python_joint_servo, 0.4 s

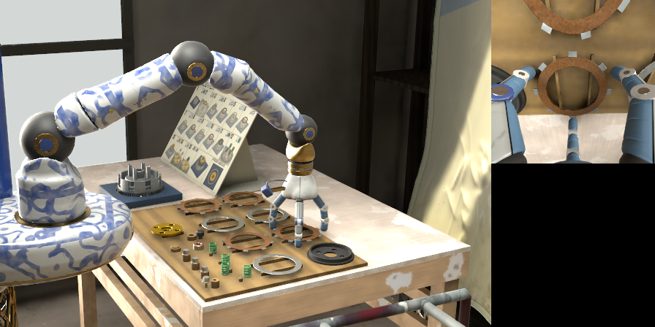R joints 1 58 15 73 -15 51 -58, 631 75 23, 0 1 -100, 27 96 1, 126, tips 0 -71 147, 62 35 147, -61 35 147. Torso joints 531. Base. Camera 144 -1590 708, 20 94 -29, 98 -21 1
arm.servo_j([0.020, 1.013, 0.255, 1.266, -0.269, 0.892, -1.008])
arm.gripper.move(0.126)
arm.move_thumb(0.000, -0.071, 0.147)
arm.move_index(0.062, 0.035, 0.147)
arm.move_middle(-0.061, 0.035, 0.147)
torso.move(0.531)
base.move(0.000, 0.000, 0.000)

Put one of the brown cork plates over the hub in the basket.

arm.servo_j([0.020, 1.012, 0.255, 1.268, -0.270, 0.890, -1.008])
arm.gripper.move(0.111)
arm.move_thumb(0.000, -0.064, 0.147)
arm.move_index(0.054, 0.031, 0.147)
arm.move_middle(-0.054, 0.031, 0.147)
